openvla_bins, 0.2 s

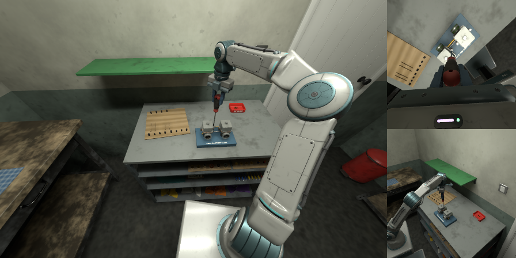R 123 -143 658, -1 70 71, 77 46 -44, 31. Camera 672, 0 -69 -72

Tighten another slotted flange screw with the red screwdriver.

127 128 128 128 69 68 53
